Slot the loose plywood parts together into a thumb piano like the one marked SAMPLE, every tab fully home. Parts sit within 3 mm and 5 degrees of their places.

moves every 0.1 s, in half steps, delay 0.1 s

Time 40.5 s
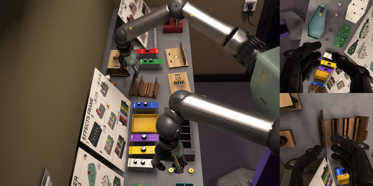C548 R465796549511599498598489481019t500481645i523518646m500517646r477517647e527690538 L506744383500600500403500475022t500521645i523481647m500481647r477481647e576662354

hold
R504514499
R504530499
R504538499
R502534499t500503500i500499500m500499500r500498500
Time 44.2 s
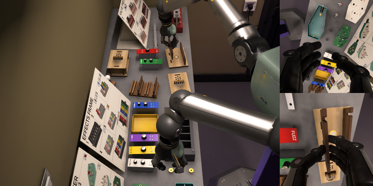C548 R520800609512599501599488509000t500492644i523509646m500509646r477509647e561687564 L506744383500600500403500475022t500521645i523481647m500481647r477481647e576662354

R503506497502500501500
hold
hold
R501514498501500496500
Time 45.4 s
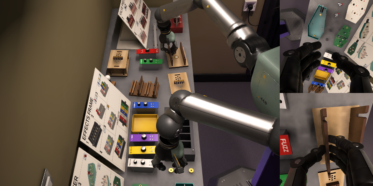C548 R519812609516599502598484510000t500492644i523509646m500509646r477509646e557697565 L506744383500600500403500475022t500521645i523481647m500481647r477481647e576662354

hold
hold
R504500499t500522488i500487494m500487494r500486494
R504498499t500508496i500495498m500495498r500495498
Rt500499500i500501500m500501500r500501500
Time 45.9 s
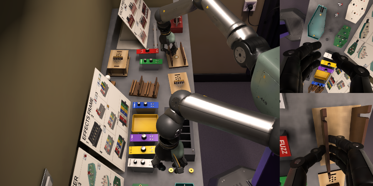C548 R519812609516599502598484510001t500491644i523510646m500509646r477509647e557697565 L506744383500600500403500475022t500521645i523481647m500481647r477481647e576662354

R502498499
Rm500501500r500501500
Rt500500499i500501500
R505496497t500497500i500503500m500503500r500502500
R505494497t500492500i500507500m500507500r500507500
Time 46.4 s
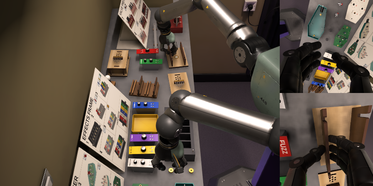C548 R519812609516599502598484510005t500489644i523512647m500512647r477511647e557697565 L506744383500600500403500475022t500521645i523481647m500481647r477481647e576662354

R502478499t500490500m500507500
R502458494t500494500i500503500m500504500r500504500
R496436478499502502500i500501500m500501500
R490424457499506504500
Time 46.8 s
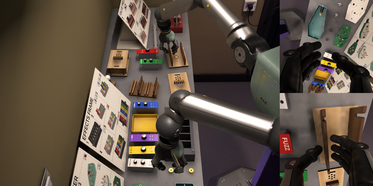C548 R519807608516599502598484509019t500481645i523517647m500518647r477517647e559690564 L506744383500600500403500475022t500521645i523481647m500481647r477481647e576662354

R481440430500510506500
R473464409500514506500e527472502
R466484396498514508500
R464494396498514508500
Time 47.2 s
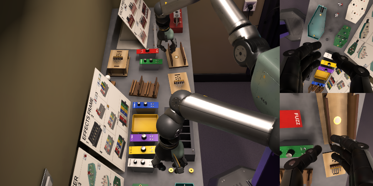C548 R514796592511599501599489501019t500481645i523517647m500518647r477517647e565682564 L506744383500600500403500475022t500521645i523481647m500481647r477481647e576662354

R466498396500514506500
R468500397500514506500
R467500392500514508500
R466500396500514508500
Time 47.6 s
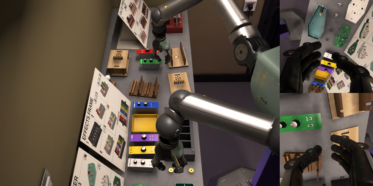C548 R506796570506600500599494491019t500481645i523517647m500518647r477517647e565683564 L506744383500600500403500475022t500521645i523481647m500481647r477481647e576662354

R466502396500512508500
R469502399500512506500
R474500417501508504500
R482500441499504504500
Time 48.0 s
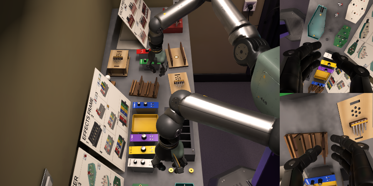C548 R499796551501600500598499483019t500481645i523517647m500518647r477517647e562688565 L506744383500600500403500475022t500521645i523481647m500481647r477481647e576662354

R493498469499502502500
hold
hold
hold
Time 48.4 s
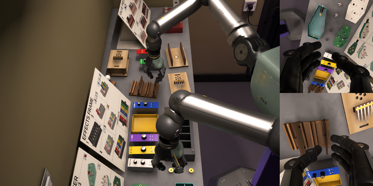C548 R496796542500600500598500480019t500481645i523517647m500518647r477517647e560692565 L506744383500600500403500475022t500521645i523481647m500481647r477481647e576662354

R502516501
R502534501
R502540501
R502534501t500501500i500498500m500498500r500498500
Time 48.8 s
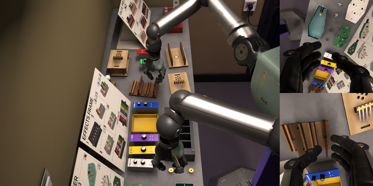C548 R496800543500600500598500480019t500481645i523517647m500518647r477517647e558694565 L506744383500600500403500475022t500521645i523481647m500481647r477481647e576662354

R502528499t500504500i500495500m500495500r500494500
R504524499
R504522499t500504501i500495500m500495500r500494500
R502520499t500504501i500495500m500495500r500494500
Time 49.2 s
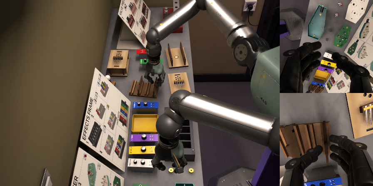C548 R496807543500600500598500480013t500484645i523514647m500514647r477513647e557698565 L506744383500600500403500475022t500521645i523481647m500481647r477481647e576662354

R502512499t500505500i500495500m500495500r500494500
Rt500506500i500495500m500495500r500494500
Rt500501500i500495500m500495500r500498500
Rt500506498i500497499m500497499r500495498
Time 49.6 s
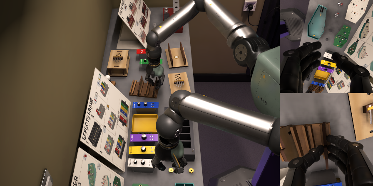C548 R496810543500600500598500481004t500487646i523509647m500509647r477508648e556699565 L506744383500600500403500475022t500521645i523481647m500481647r477481647e576662354

R502494499t500519491i500491496m500492496r500489495
R502482501t500529482i500486492m500487493r500483491
R502466501t500532479i500484491m500484492r500481490
R505448504500504500500i500483492m500484492r500480490
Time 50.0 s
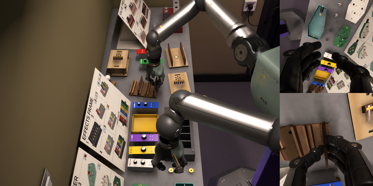C548 R496809543500600500598500480000t500489645i523507647m500507646r477507647e556699565 L506744383500600500403500475022t500521645i523481647m500481647r477481647e576662354

R507434512500508500500i500483492
R517434534500520500500t500530481
R525438557498532499500i500482491m500483492e537454503
R533452572499536498500
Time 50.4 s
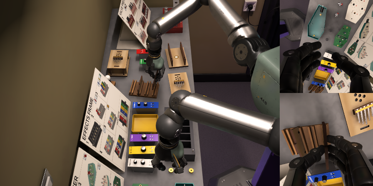C548 R497797547500600500596500473000t500490644i523508646m500507646r477507647e561690565 L506744383500600500403500475022t500521645i523481647m500481647r477481647e576662354

R534464581499538498500
R536476584499538498500
R534480583499538498500
R536484582501536498500
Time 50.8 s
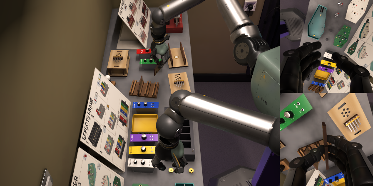C548 R504789564502600499585498447000t500490644i523508646m500507646r477507647e570681565 L506744383500600500403500475022t500521645i523481647m500481647r477481647e576662354

R537484586501536498500
R537486586499538498500
R536486584498538499500
R536488584500536500500
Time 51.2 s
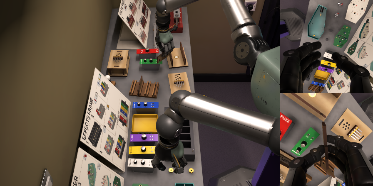C548 R512786584503600497564495424000t500490644i523508646m500507646r477507647e575678566 L506744383500600500403500475022t500521645i523481647m500481647r477481647e576662354

R535486585500536500500
R535486585500536500500
R538488584501536498500
R538492584499538498500
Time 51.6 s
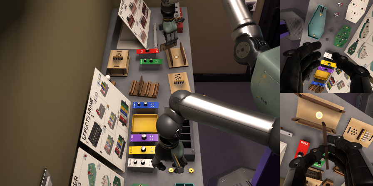C548 R518784601502600495545495411000t500490644i523508646m500507646r477507647e576679566 L506744383500600500403500475022t500521645i523481647m500481647r477481647e576662354

R536498584498536499500
R536512584500534500500
R532528574500532500500
R521540548500520500500
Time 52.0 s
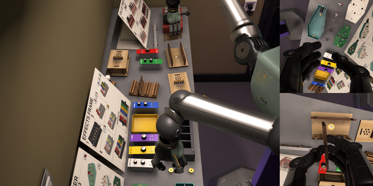C548 R526784619502600493519493402000t500490644i523508646m500507646r477507647e572686567 L506744383500600500403500475022t500521645i523481647m500481647r477481647e576662354

R510542522502508501500
R505524504
hold
R505496497
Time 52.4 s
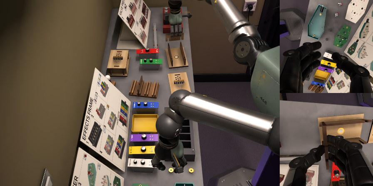C548 R528792626501600493509493401000t500490644i523508646m500507646r477507647e568694568 L506744384500600500403500475022t500521645i523481647m500481647r477481647e576662354

hold
R502502499
R503516497494498500500
R504530495489496501500
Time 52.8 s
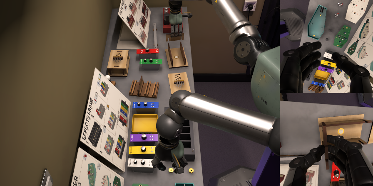C548 R528793626501600493510493401000t500490644i523508646m500507646r477507647e568695568 L506744383500600500403500475022t500521645i523481647m500481647r477481647e576662354

R504530495
R503522497
R505524497
R505534497
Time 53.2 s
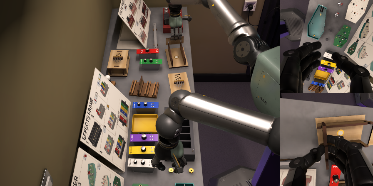C548 R528799625501599488511488401000t500490644i523508646m500507646r477507647e566699569 L506744383500600500403500475022t500521645i523481647m500481647r477481647e576662354

R502544499
R502548499
R502540499
R502526499t500529482m500483491
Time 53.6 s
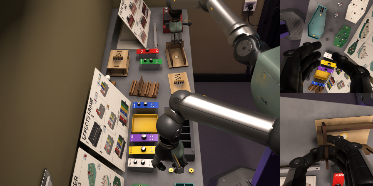C548 R528808625501599488511488401000t500490644i523508646m500507646r477507647e565705569 L506744383500600500403500475022t500521645i523481647m500481647r477481647e576662354

R502510499
hold
hold
R502504499
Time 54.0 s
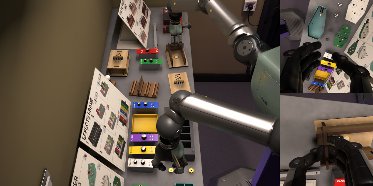C548 R528811625500599489511489401000t500490644i523508646m500507646r477507647e564707569 L506744383500600500403500475022t500521645i523481647m500481647r477481647e576662354

hold
Rt500522488i500486494m500487494r500484493
R503500497t500508497i500495498m500495498r500494498
R503498497t500499500i500501500m500501500r500501500
hold
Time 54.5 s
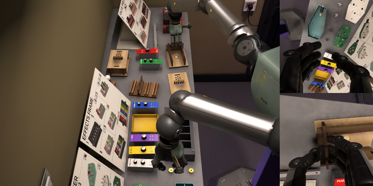C548 R528811625501599489511489401002t500489645i523509647m500508647r477508648e564706569 L506744383500600500403500475022t500521645i523481647m500481647r477481647e576662354

Ri500501500
Rt500500499m500501500r500501500
Rt500498500i500503500m500503500r500503500
Rt500493499i500508499m500508499r500509499
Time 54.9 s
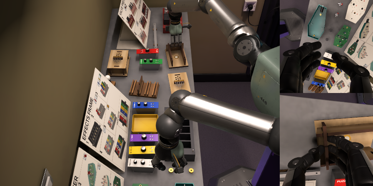C548 R528811625501599489511489401005t500487645i523510647m500510647r477510648e564706569 L506744383500600500403500475022t500521645i523481647m500481647r477481647e576662354

R502494499t500491500m500507500r500509499
R503478497t500494500i500505500r500506499
R500462494500496500500t500498501
R488444478500484500500
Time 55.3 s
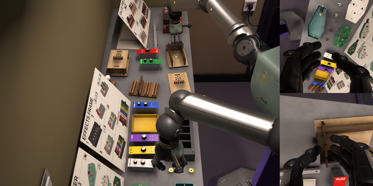C548 R528807625501599489513489401019t500480645i523517646m500517646r477517646e565703569 L506744383500600500403500475022t500521645i523481647m500481647r477481647e576662354

R475434457502474501500m500501500
R464442439502466501500e512450495
R455458426502464501500e506466495
R450478421502464501500
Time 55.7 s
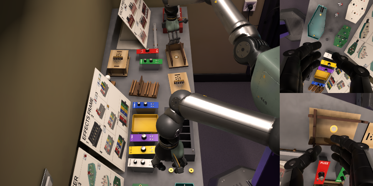C548 R520796613503600491535491407019t500481645i523517646m500517647r477518646e568693568 L506744383500600500403500475022t500521645i523481647m500481647r477481647e576662354

R448488420502462501500
R449496418502462501500
R449496418501462502500
R448498420501464502500
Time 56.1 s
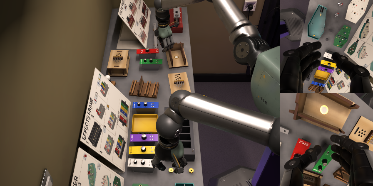C548 R508794596504600494560493420019t500481645i523517646m500518647r477518646e566689567 L506744383500600500403500475022t500521645i523481647m500481647r477481647e576662354

R448498420503464503500
R449498418503464503500
R451498419501464502500
R449500418501462502500
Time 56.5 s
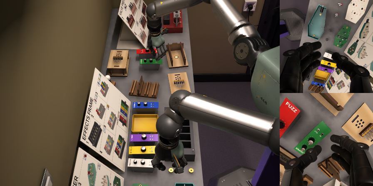C548 R497794579503600497579496439019t500481645i523517646m500518647r477518646e562691566 L506744383500600500403500475022t500521645i523481647m500481647r477481647e576662354

R448500420501462502500
R452498423501464502500e465542492
R454498428501468504500e460534486
R468500445501476502500e468532488
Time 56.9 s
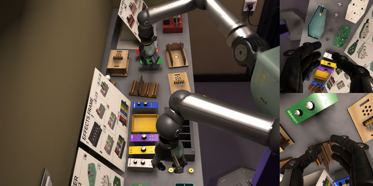C548 R485794562502600499593498463019t500481645i523517646m500518647r477518646e554698563 L506744383500600500403500475022t500521645i523481647m500481647r477481647e576662354

R484500468499486502500e481530494
R491496481499492502500e490534499
R493496481499492502500e492538500
R493498481499492502500e490534497
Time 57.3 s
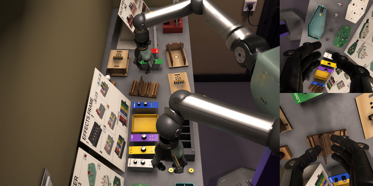C548 R482795557501600500595499470019t500481645i523517646m500518647r477518646e552702563 L506744383500600500403500475022t500521645i523481647m500481647r477481647e576662354

R494500484500494500500e488526497
R495500482500494500500e487510494
R494498484501492502500e488492492
R495498482501492502500
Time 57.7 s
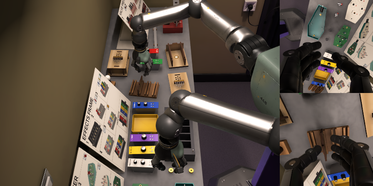C548 R480795554501600500597499475019t500481645i523517646m500518647r477518646e550706562 L506744383500600500403500475022t500521645i523481647m500481647r477481647e576662354

R492496479499494502500
R486502469500494500500
R485506466500494500500
R494504479
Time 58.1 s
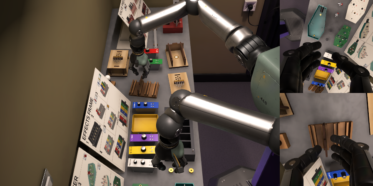C548 R476796548501600500598499480019t500481645i523517646m500518647r477518646e546700559 L506744383500600500403500475022t500521645i523481647m500481647r477481647e576662354

R500498494
hold
hold
hold
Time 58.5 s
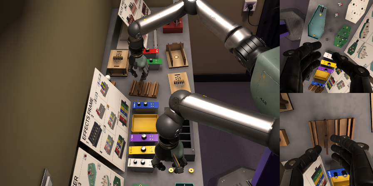C548 R475796547500600500598500481019t500481645i523517646m500518647r477518646e544698557 L506744383500600500403500475022t500521645i523481647m500481647r477481647e576662354

R504514499
R506532500
R506538500
R504534499499502502500t500502500i500499500m500498500r500499500
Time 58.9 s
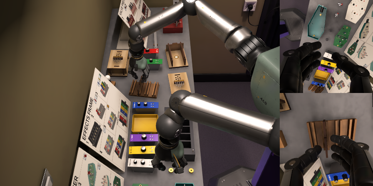C548 R476801547501600500598499481019t500481645i523517646m500518647r477518646e543698556 L506744383500600500403500475022t500521645i523481647m500481647r477481647e576662354

R504528501t500506500i500495500m500495500r500496500
R506524500
R504520499t500506500i500495500m500495500r500496500
R502518499t500506500i500495500m500495500r500496500
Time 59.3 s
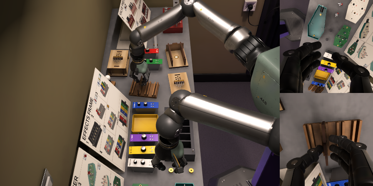C548 R476809547500600500598500480009t500486645i523513647m500513647r477514646e541700555 L506744383500600500403500475022t500521645i523481647m500481647r477481647e576662354

R502510499t500506500i500495500m500495500r500496500
Rt500506500i500495500m500495500r500496500
Rt500500499i500499500m500499500r500495501
Rt500500499r500495500
